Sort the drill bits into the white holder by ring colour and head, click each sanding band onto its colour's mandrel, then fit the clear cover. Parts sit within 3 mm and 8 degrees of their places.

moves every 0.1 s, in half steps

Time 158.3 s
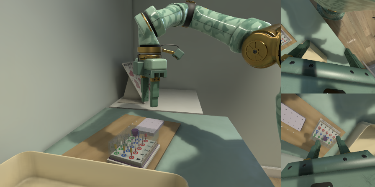C514 R510534368500600500539500408050e549460426 L570504293501600500540500408110e582450222

hold
hold
hold
hold
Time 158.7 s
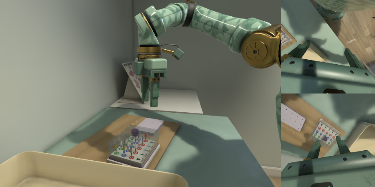C514 R510534368500600500539500408050e549460426 L570504293501600500540500408110e582450222

hold
hold
hold
hold
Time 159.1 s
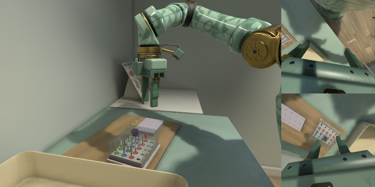C514 R510534368500600500539500408050e549460426 L570504293501600500540500408110e582450222

done
